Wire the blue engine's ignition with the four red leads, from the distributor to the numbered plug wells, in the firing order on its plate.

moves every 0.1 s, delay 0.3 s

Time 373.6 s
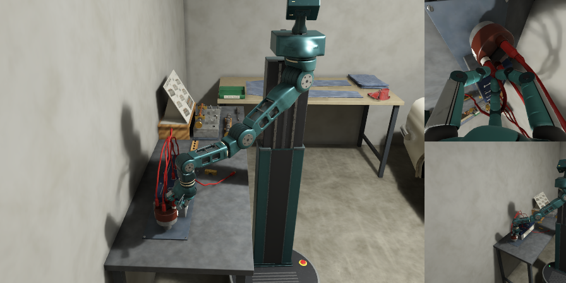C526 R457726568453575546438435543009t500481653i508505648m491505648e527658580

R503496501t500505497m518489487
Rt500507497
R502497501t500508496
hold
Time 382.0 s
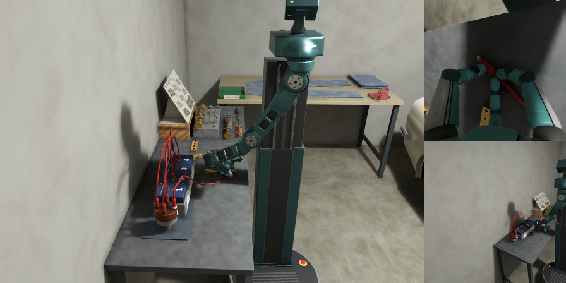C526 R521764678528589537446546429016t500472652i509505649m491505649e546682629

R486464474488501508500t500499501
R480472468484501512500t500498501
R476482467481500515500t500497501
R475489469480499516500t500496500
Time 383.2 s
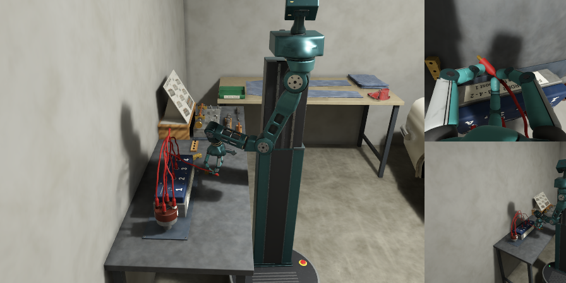C526 R497739646480595477443469424017t500470652i509505649m491505649e560689625

R482470463484506516500t500503500
R481466463486508515500t500501499
R477465463488509513500t500499498
R472466463490510510500t500497497
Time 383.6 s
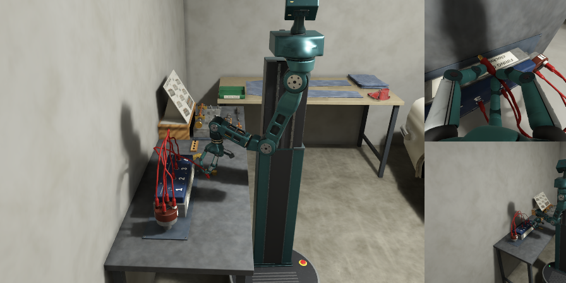C526 R488729632457579456450439438015t500473653i509505649m491505649e564690624

R463473464493512506500t500496497
R456482467496514501500t500496498
R453495470500515496500t500498501
R455504474504515493500t500501503i482490487
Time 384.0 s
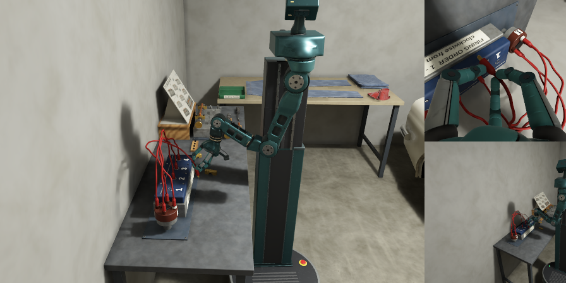C526 R477715617439563453455423455016t500471651i509505649m491505649e564690622

R463508479506513492500
R471508483507511493500
R480507488507508494500t500502500
R487505491505506496500t500503500
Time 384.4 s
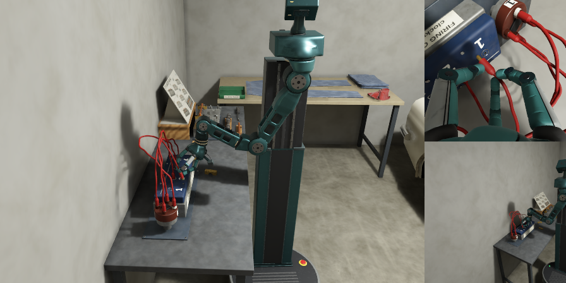C526 R458714606434568467442427464018t500469652i509505649m491505649e550685618

R493502496503503498500t500504499
Rt500504499
Rt500503498
Rt500501499
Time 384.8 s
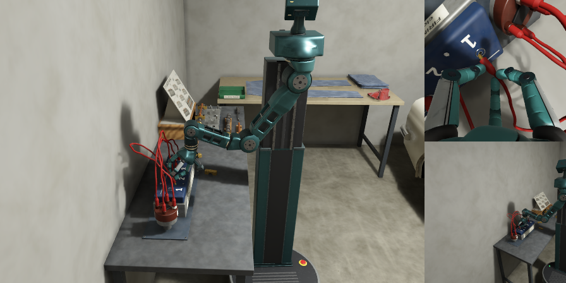C526 R450716602437575479433434466016t500471653i509505649m491505649e539679612

Rt500499499
Rt500496500
Rt500495501
Rt500494502
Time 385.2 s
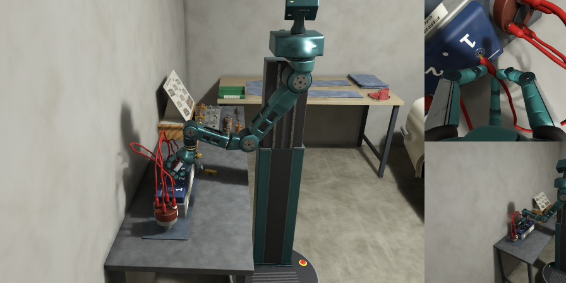C526 R450716602437575480433435465015t500474651i509505649m491505649e538678612

Rt500497502
Rt500514501
Rt500516500
Rt500519499
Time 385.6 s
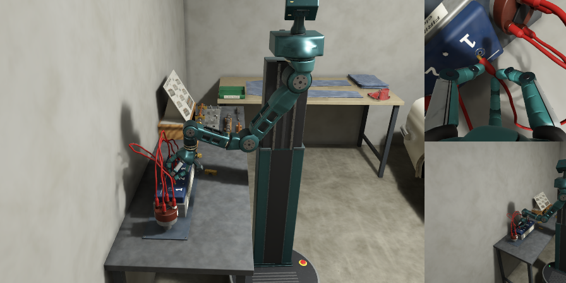C526 R450717602437575480433435465019t500468652i509505649m491505649e538678612

Rt500521496
Rt500522493
Rt500520492i481489486
Rt500511493
